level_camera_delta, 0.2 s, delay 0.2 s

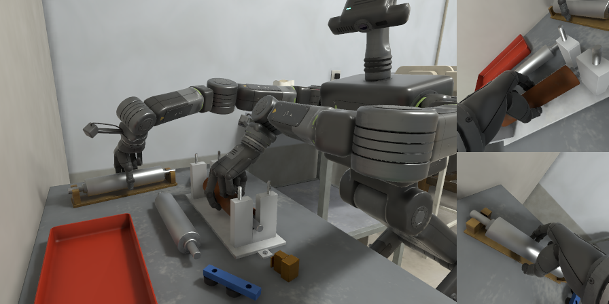R -286 305 787, 0 100 0, -54 0 84, 60, tips 14 10 124, 24 84 125, 6 84 125, -10 40 66, -21 39 59. L -3 299 642, 0 100 0, 91 0 42, 36, tips 15 -21 124, 23 -72 126, 6 -72 125, -10 -40 61, -21 -40 55. Base. Camera 340, 0 27 96, 100 0 0

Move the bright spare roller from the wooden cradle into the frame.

R500500500500500500499t500500500i500500500m500500500r500500500l500500500 L500487500500500500485t505457482i498524493m499522491r500499496l500499497 B500500500
